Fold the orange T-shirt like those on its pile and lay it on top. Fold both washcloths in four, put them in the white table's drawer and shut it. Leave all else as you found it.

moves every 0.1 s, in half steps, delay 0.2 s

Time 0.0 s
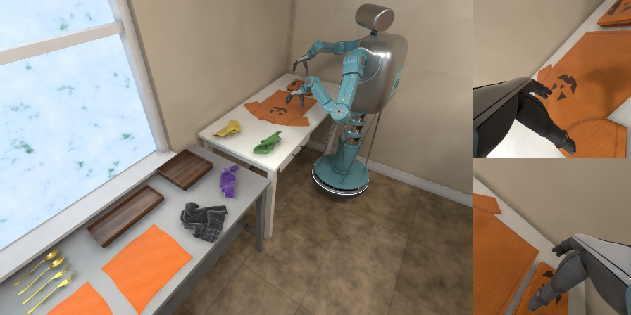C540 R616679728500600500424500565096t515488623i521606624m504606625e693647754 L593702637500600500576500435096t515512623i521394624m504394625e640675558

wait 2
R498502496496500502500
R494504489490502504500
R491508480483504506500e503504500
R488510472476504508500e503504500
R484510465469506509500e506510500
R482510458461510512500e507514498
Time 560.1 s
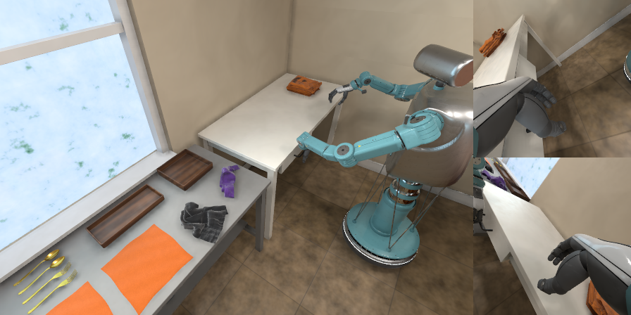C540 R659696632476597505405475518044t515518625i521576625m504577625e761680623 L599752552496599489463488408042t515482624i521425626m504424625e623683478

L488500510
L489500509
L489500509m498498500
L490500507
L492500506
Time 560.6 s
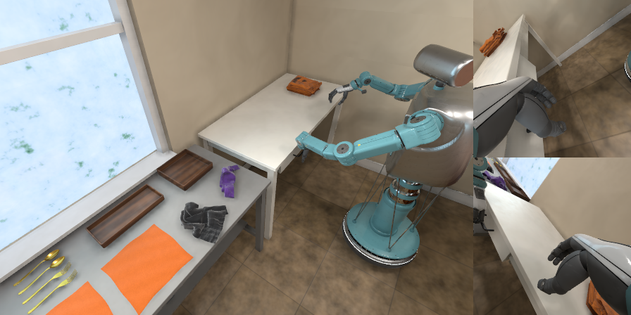C540 R659696632476597505405475518044t515518625i521576625m504577625e761680623 L598752553496599489463488408042t515482624i521425626m505424626e623682480

L493500504
hold
hold
L493500504
L492500506
L490500507
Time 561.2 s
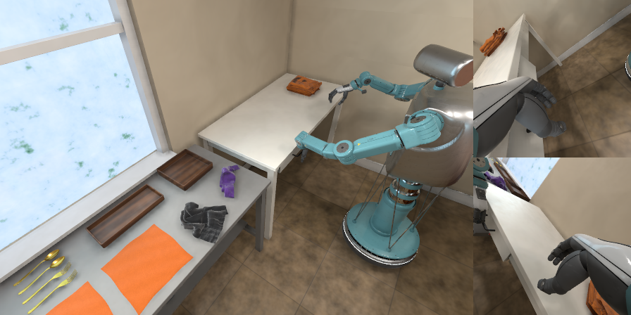C540 R659696632476597505405475518044t515518625i521576625m504577625e761680623 L597752554496599489463488408042t515482624i521425626m504425626e623682481

L490500507m497497500
hold
hold
Rt500497500i500502500m500502500 L496498502m497495501
R500500500i500503500 L503498497
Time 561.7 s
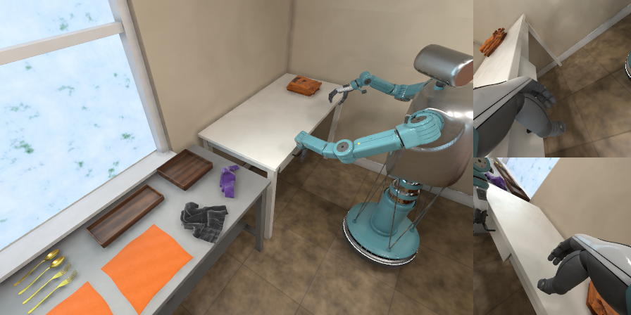C540 R659696632476597505405475518044t515518625i521576625m504577625e761680622 L596752554496599489462488408041t515482624i521425626m505426625e624682482

Rt500496500i500504500m500503500 L512496490t500501500m497495500
R501500499 L524494484i500499500m498496500
R504500496t500496500i500504500m500504500 L531496477m500499500
R504498496t500498500i500502500m500502500 L532494475t501503500i500497500m502499500
R506498497t500495500i500504500m500504500 L530490474501498499500t501504501i500496500e492498454
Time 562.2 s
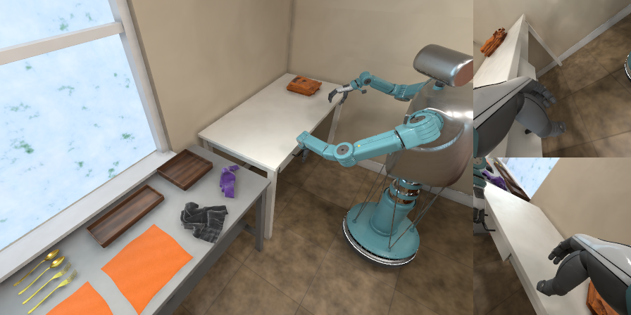C540 R659696632476597505405475519051t515514624i521580625m504580625e761680623 L599751552495599489463488408044t515482624i521424626m502421626e623683477

R507498496t500498500i500502500m500502500 L529484475501496499500i500497500e493494452
R506498494t500495500i500505500m500505500 L530478474501492499500t500505500i500495500m501497500
R506498494t500498500i500502500m500502500 L532472472501490499500t500502500i500498500m501499500
R507498496t500495500i500505500m500505500 L530464471503488497500t500506500i500494500m500494500
R508498494t501497500i500502500m500502500 L529462472503488497500t500502500i500498500m500498500
